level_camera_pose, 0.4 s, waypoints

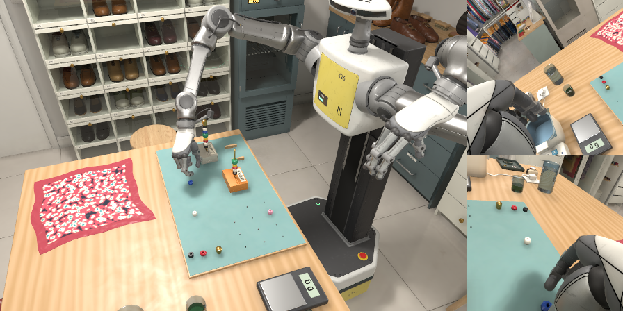R -138 828 958, 29 95 -12, -42 1 -91, 17, tips 16 27 122, 17 75 124, 7 47 80, -11 44 71. L 329 473 582, 0 100 0, 92 0 40, 104, tips 9 10 133, 25 -112 135, 6 -113 135, -11 -113 131. Base. Camera 888, 0 62 78, 100 1 0
R466707490529595488458501409017t500500500i500500500m500500500r500500500 L582618396500600500592500540104t500500500i500500500m500500500r500500500 B500500500

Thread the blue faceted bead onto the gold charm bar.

R456712489532594487462500407018i500499500m500501500
